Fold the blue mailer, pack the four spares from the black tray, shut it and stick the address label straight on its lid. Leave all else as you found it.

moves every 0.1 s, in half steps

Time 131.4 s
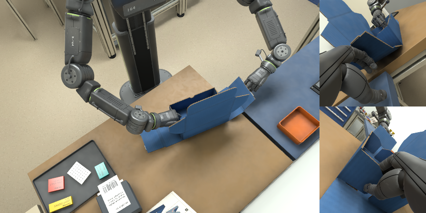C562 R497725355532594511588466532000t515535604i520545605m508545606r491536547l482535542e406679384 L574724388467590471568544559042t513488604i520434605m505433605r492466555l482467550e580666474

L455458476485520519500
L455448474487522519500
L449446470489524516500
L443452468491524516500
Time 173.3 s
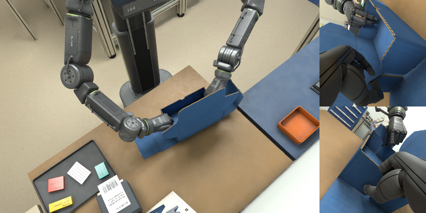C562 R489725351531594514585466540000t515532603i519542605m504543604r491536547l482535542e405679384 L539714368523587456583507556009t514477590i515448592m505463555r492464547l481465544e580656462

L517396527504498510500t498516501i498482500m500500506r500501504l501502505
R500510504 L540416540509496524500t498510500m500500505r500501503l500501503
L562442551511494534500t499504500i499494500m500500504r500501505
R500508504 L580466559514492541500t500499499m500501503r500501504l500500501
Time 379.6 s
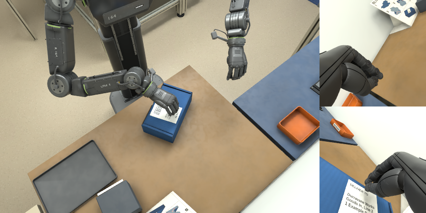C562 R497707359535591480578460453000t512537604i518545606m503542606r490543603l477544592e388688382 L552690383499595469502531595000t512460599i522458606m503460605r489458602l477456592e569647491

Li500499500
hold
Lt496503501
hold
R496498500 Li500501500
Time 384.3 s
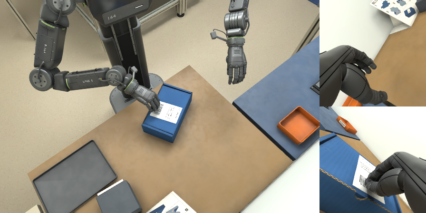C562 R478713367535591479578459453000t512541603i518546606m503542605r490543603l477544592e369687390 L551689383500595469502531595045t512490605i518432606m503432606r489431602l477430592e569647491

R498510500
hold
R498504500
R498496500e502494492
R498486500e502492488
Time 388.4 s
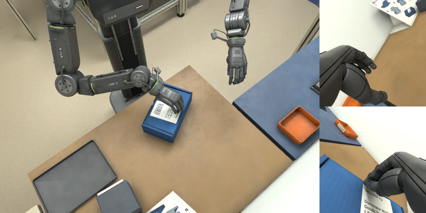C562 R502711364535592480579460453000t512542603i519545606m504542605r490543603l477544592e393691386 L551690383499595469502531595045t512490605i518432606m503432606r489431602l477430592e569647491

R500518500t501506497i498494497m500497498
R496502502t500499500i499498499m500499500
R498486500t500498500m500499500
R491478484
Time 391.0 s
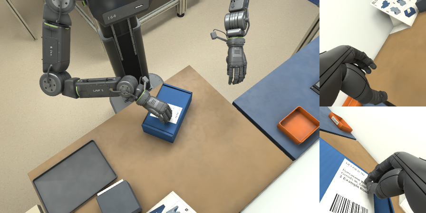C562 R490712354535591479578459453000t512540602i519546606m503542604r490543603l477544592e381687383 L551690383500595469502531595045t512490605i518432606m503432606r489431602l477430592e569647491

R498494502t501510496i499491497
R494482502r500500499l500499500
R468482511t502509497i498492497l500503500
R445490522t502509497m501496498
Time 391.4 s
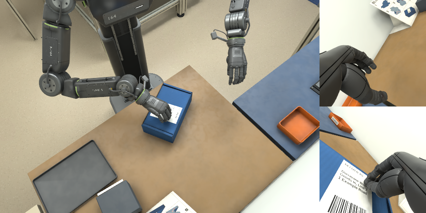C562 R489711354535591479578460453000t512542602i519544605m503542605r490541602l477542592e380686383 L551690382499595469502531595045t512490605i518432606m503432606r489431602l477430592e569647491

R445510524l500502500
R465524515
R486522505
R496512500t502506497i499493497m500497498
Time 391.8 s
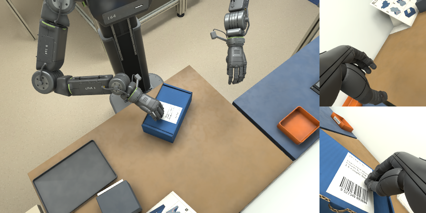C562 R482712357535591479578459453000t512542602i518545606m504542605r490542602l477544592e374686386 L551689383500595469502531595045t512490605i518432606m503432606r489431602l477430592e569647491

R498494500t501498500i500498499m500499500
R494482502t500497500
R470482511m500499500
R447490522e448480510
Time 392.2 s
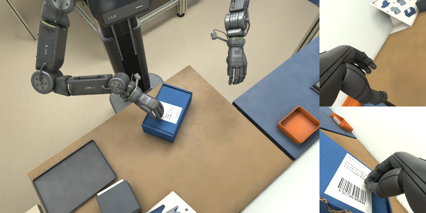C562 R481711358535591480578460453000t512540602i519545606m503542605r490542602l477544592e372685385 L551690382499595469502531595045t512490605i518432606m503432606r489431602l477430592e569647491

R447510524i500498500e451486516
R467524515e471496515
R486524507e490502510
Re498502504
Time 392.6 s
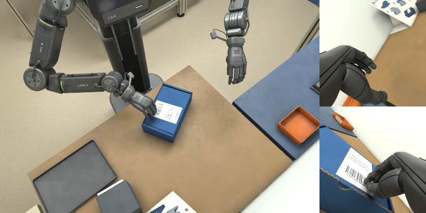C562 R475713360535591479578459453000t512540602i519545606m503542605r490542602l477544592e366683388 L551689383500595469502531595045t512490605i518432606m503432606r489431602l477430592e569647491

R498502502
R498496502t500504498i499495498m500498500
R498486500t501509496i498492497m500496499
R498476500t501510496i498492496
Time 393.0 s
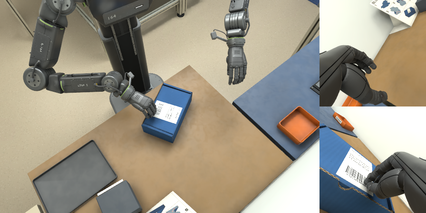C562 R475712360535591479578459453000t512541602i519544606m503542605r490542602l477544592e366683388 L551690382500595469502531595045t512490605i518432606m503432606r489431602l477430592e569647491

R498458502
R498446502t502509497
R498454502t503509497i499492497m501496498
hold
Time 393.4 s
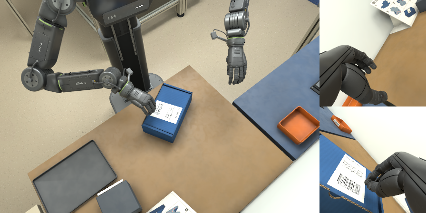C562 R475705361535591479578460453000t512542602i518544605m503542605r490542602l477544592e366681385 L551690383500595469502531595045t512490605i518432606m503432606r489431602l477430592e569647491

hold
Rt501500500i499497499m501499499
Rt501498500i499498499
Rt500498500
R492486496t500496501i500500499m500501500r499503501l499502500
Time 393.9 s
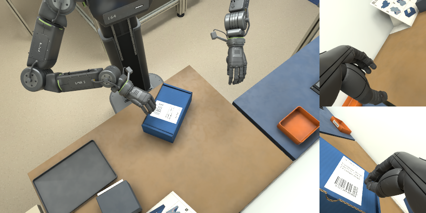C562 R475704360535591480578460453000t512541602i519546606m503542605r490542602l477544592e366680385 L551690383500595469502531595045t512490605i518432606m503432606r489431602l477430592e569647491

R477464485t499485502i501510501m499512501r499512502l497510501
R455448472500504500500t499473502i501518501m499521501r500521501l499521501
R434446459500508500500t499470501i500521500m500523500r500522500l500523500
R416452449500512500500t500480500i499516500r501515499
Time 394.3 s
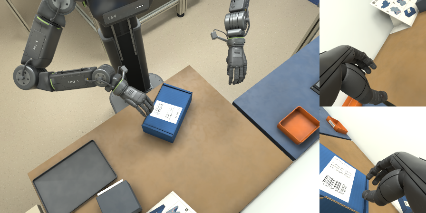C562 R469698357535591479578460452028t511519604i519561607m503560606r489560603l475561593e361674383 L551690382499595469502531595045t512490605i518432606m503432606r489431602l477430592e569647491

R406462444500516500500i499508499m501509499r500509499l501509499
R398466442500518500500l501504499
R395468440498520500500
R395470438498520500500t501501500i499500499
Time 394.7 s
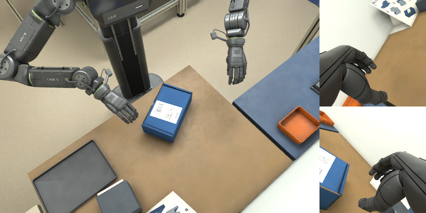C562 R453692347533591476573459445046t511509604i518569606m504568605r489569602l477570592e348662385 L551690382500595469502531595045t512490605i518432606m503432606r489431602l477430592e569647491

R395470438500520500500
R414474449500516500500
R445484470
R475492487
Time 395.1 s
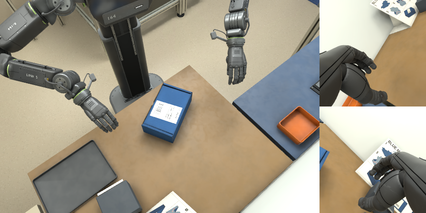C562 R439688338530591473567459438045t512511604i518568605m504569605r489569602l477571592e339648389 L551690382500595469502531595045t512490605i518432606m503432606r489431602l477430592e569647491

hold
hold
hold
hold
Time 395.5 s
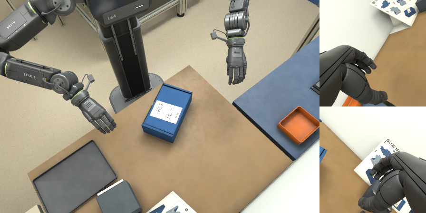C562 R438687337530591473567459438045t512511604i518568605m504569605r489569602l477571592e339647389 L551690382500595469502531595045t512490605i518432606m503432606r489431602l477430592e569647491

hold
hold
hold
hold
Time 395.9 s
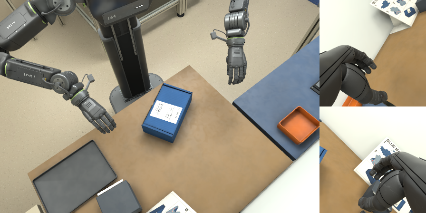C562 R438687337530591472567459438045t512511604i518568605m504569605r489569602l477571592e339647389 L551690382500595469502531595045t512490605i518432606m503432606r489431602l477430592e569647491

hold
hold
hold
hold
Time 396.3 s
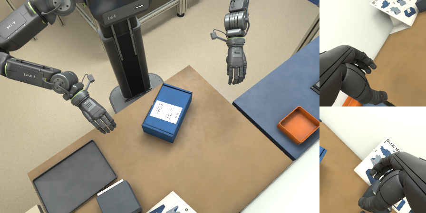C562 R438687337530591472567459438045t512511604i518568605m504569605r489569602l477571592e339647389 L551690382500595469502531595045t512490605i518432606m503432606r489431602l477430592e569647491

done
